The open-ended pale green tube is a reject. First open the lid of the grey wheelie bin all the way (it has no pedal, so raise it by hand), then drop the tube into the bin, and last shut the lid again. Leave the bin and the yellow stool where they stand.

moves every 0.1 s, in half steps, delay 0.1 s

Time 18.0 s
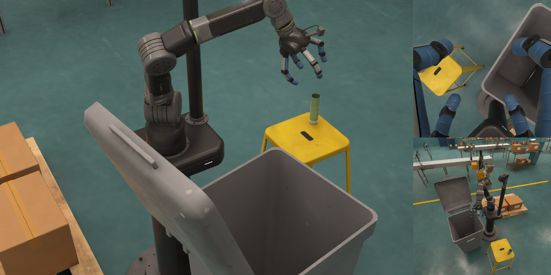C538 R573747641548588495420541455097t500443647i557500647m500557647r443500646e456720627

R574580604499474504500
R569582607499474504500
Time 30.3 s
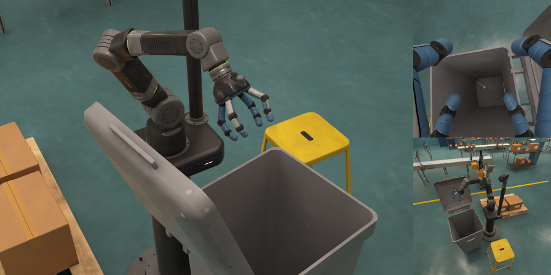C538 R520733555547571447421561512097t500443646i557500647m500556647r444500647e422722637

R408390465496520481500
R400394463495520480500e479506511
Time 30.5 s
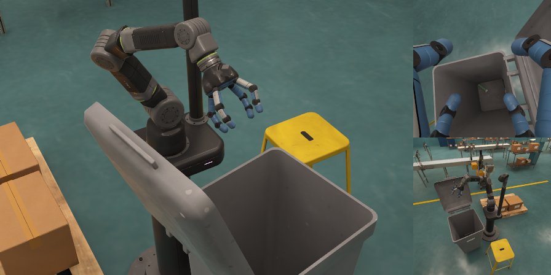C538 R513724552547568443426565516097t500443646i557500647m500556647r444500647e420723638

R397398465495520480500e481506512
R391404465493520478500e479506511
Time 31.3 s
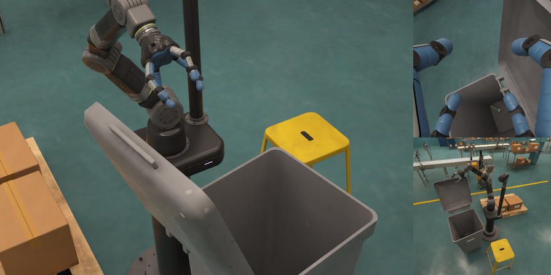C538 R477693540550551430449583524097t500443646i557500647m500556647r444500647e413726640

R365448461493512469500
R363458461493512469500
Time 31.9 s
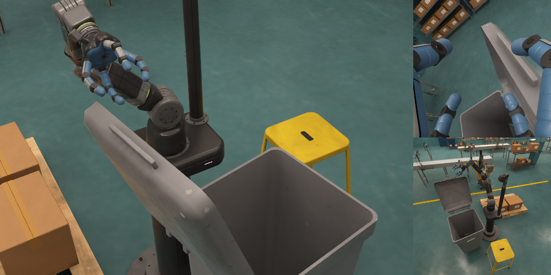C538 R444683530555534424475594523097t500443646i557500647m500556647r444500647e406732635

R392526451500492467500
R419542452501488471500
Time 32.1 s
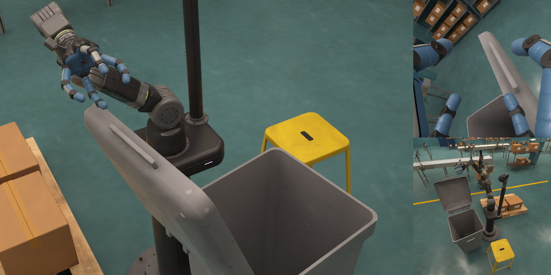C538 R434683526559527424484596522097t500443646i557500647m500556647r444500647e403736632

R447552454502484474500
R476564455503478478500
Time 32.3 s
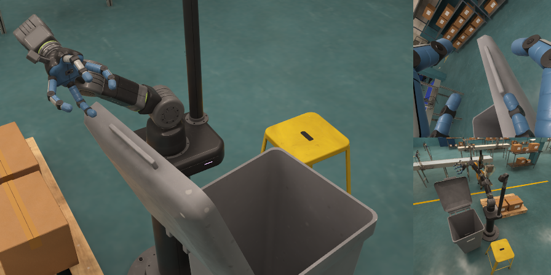C538 R427686522564523427491597522097t500443646i557500647m500556647r444500647e402740628

R503572455504476483500
R522574460503476488500
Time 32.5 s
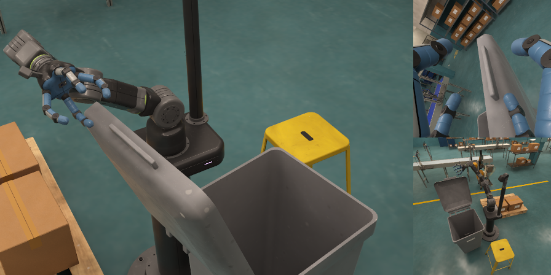C538 R426691519570519431496597523097t500443646i557500647m500556647r444500647e400745624

R537570466504482493500
R542564471e478538490
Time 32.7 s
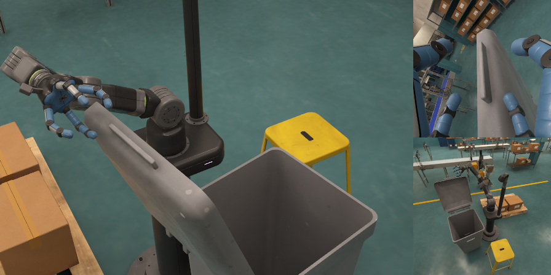C538 R428698516575517436498597523097t500443646i557500647m500556647r444500647e399749620

R543556475
R536548478500498500500
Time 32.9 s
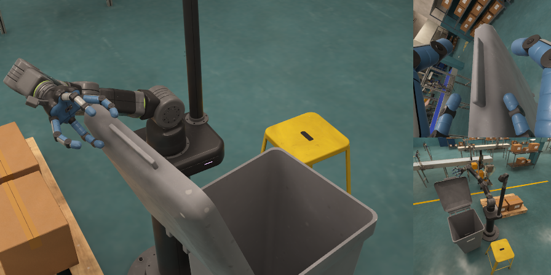C538 R431703513577517438498597524097t500443646i557500647m500556647r444500647e397753619

R531538483
R519524490
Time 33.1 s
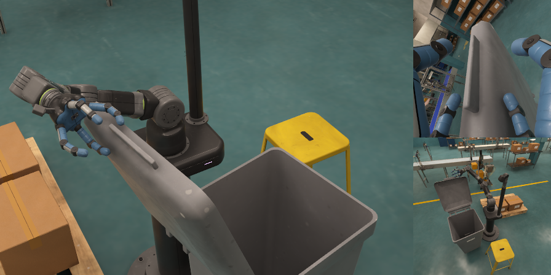C538 R434706512577517438498597524097t500443646i557500647m500556647r444500647e395755619

hold
R502506499
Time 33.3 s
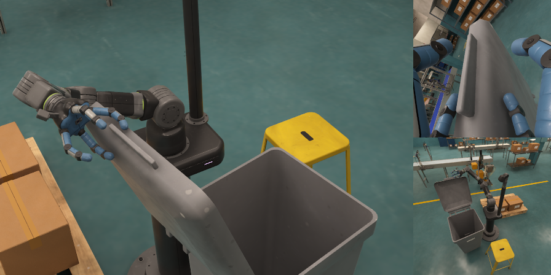C538 R436708511577517439498597524097t500443646i557500647m500556647r444500647e394757619

hold
hold
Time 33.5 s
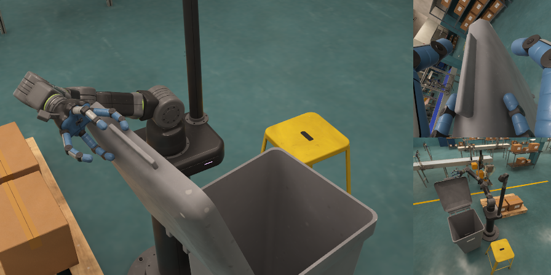C538 R436709511577517439498597524097t500443646i557500647m500556647r444500647e394757619

hold
R513494507497500503500
R524486518494500507500
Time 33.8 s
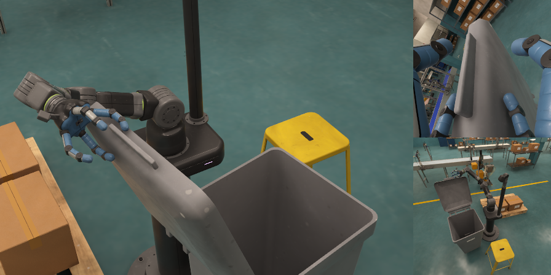C538 R436709511577517439498597524097t500443646i557500647m500556647r444500647e394757619

R543476533491498510500
R558472543490498514500
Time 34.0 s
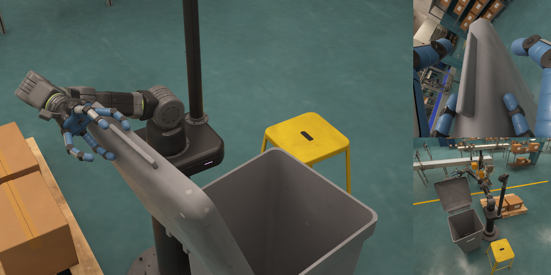C538 R438708512577517438496597523097t500443646i557500647m500556647r444500647e394757620

R575468555491496519500
R593464566492492523500m497500500
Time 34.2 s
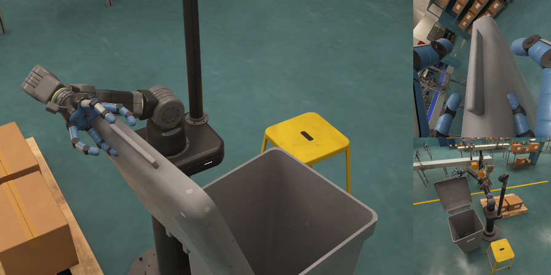C538 R441706514576519438493598520098t500443646i557500647m503557646r444500647e393755622

R606466571497490528500m496500500
R618468574500488533500m495500500e538434520
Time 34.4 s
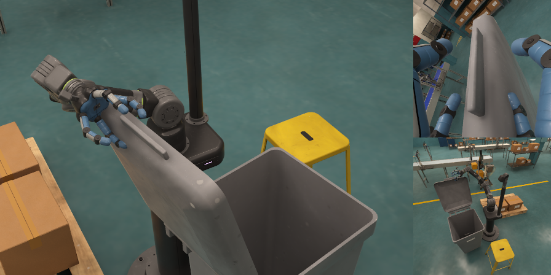C538 R448703519576522439486597518098t500443646i557500647m503557646r444500647e393753624

R627474570504486536500e554426513
R632480567508486537500m495500500
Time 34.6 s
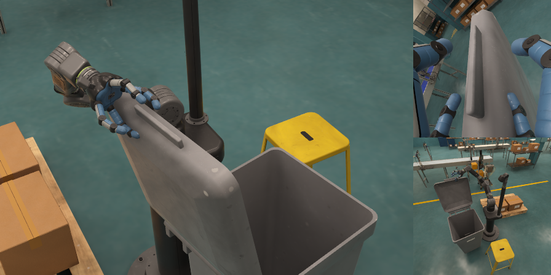C538 R457701525576528441477596517098t500443646i557500647m502557646r444500647e396748626

R636490560511486538500
R639494556513486538500
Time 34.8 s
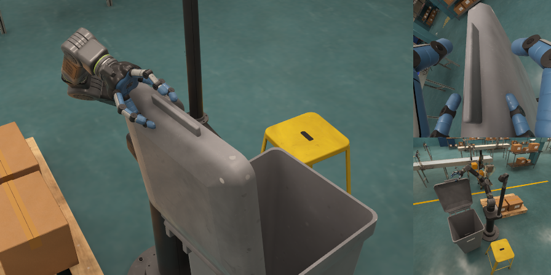C538 R467699531575537445467593517098t500443646i557500647m500557646r444500647e401742627

R641502548515488539500
R642506544515490539500m499500501
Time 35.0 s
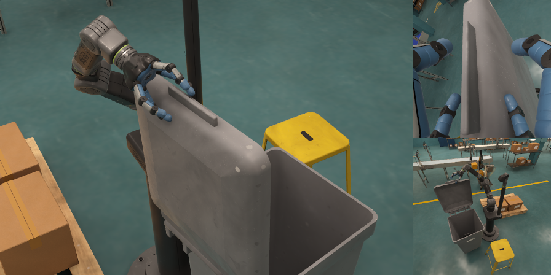C538 R479699536572547449456588519098t500443646i557500647m499557646r444500647e408736626

R642514541513494538500
R643518539511496538500m500500501
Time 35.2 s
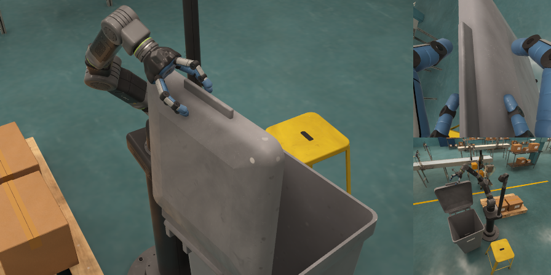C538 R490700539568557454446582521098t500443646i557500647m498557646r444500647e418731624

R642524541510498535500m501500500r499500500
R640530542508500535500m502500500
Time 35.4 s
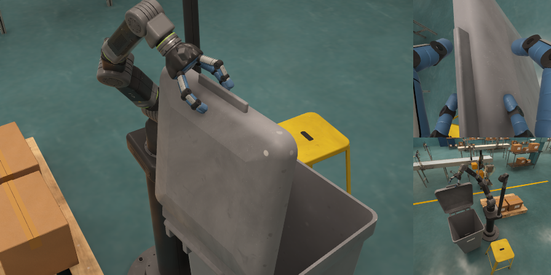C538 R501702543562566457437574523098t500443646i557500647m498557647r443500646e428727622

R637536547505500532500
R633540553501502531500
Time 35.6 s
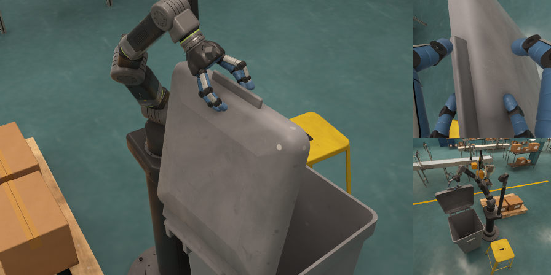C538 R513704546556573459430567525098t500443646i557500647m499557647r442500646e438725621

R625546563495502530500r501500500
R618550572489502528500
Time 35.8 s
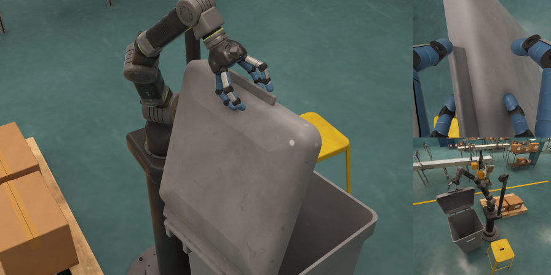C538 R523707550549578460425560525098t500443646i557500647m500557647r442500646e447724621

R613558579483500527500r502500500
R608562582481500526500r503500500
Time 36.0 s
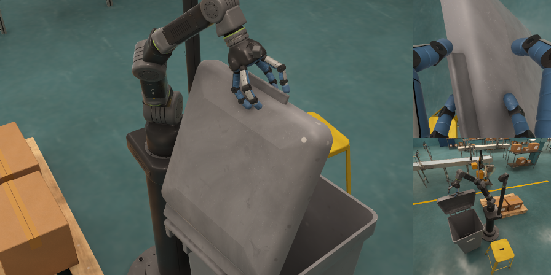C538 R533711555542581458420555525098t500443646i557500647m500557647r441500646e453722622

R604570583480500524500e535480541
R602576582480500524500r504500500
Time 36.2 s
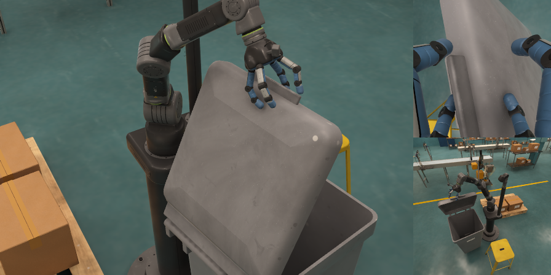C538 R542716562536581454416550522098t500443646i557500647m500557647r441500646e455721625

R596580579480498524500
R595586576480498524500
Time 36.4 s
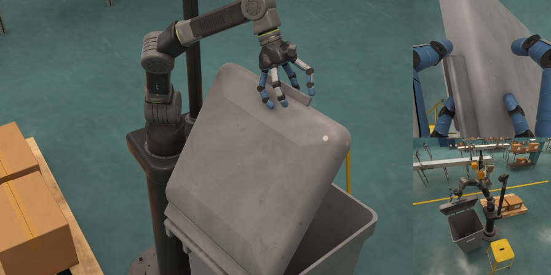C538 R550722568530581449413545520098t500443646i557500647m500557647r441500646e459719629

R591590575478498523500r505500500
R589596573476496523500
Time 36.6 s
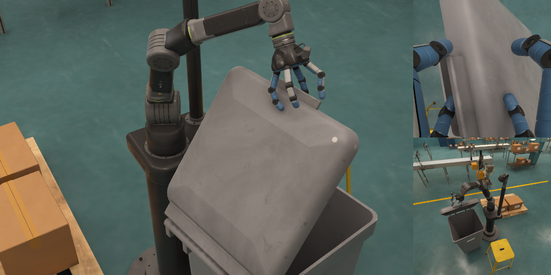C538 R558729574525580445410540517098t500443646i557500647m500557647r441499646e463719630

R586600570474496523500r506501500
R583604567474494521500
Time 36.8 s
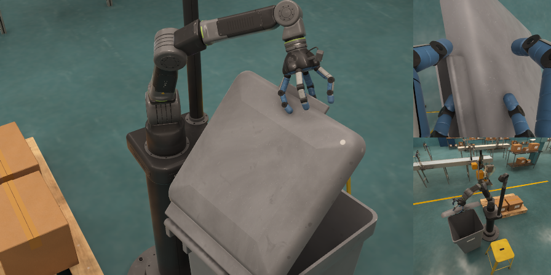C538 R565737580520577440407535514098t500443646i557500647m500557647r441499647e468719631

R577610566474494521500r507501500
R573614563474492521500
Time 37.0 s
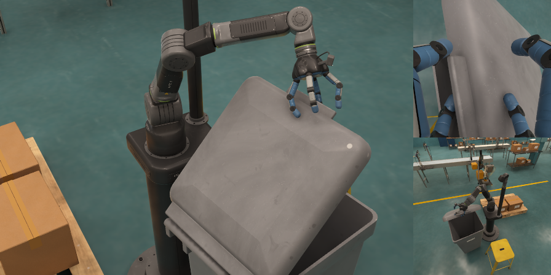C538 R572745586516574434405530510098t500443646i557500647m500557647r441500647e473721632

R570618560474490523500
R565622555472490522500r507501500
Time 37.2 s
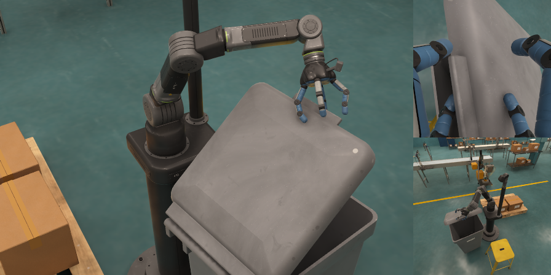C538 R578754591513570429403525507098t500443646i557500647m500557647r441500647e479723631

R562626552472490522500r508501500
R556630549474490521500
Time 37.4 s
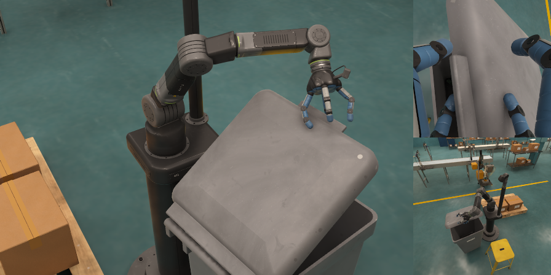C538 R583764595510565425402519502098t500443646i557500647m500557647r441500647e486726631

R551632545474488523500e587560498
R548636540474488523500
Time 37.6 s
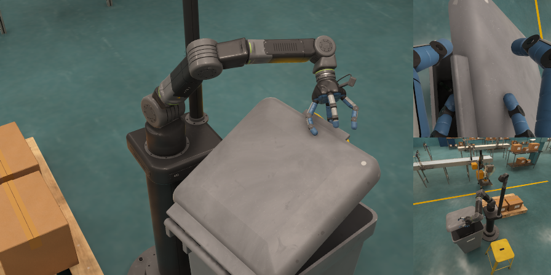C538 R588774599509560420401513499098t500443646i557500647m500557647r441500647e493730631

R543638537476490523500r509500500
R537640534476490523500
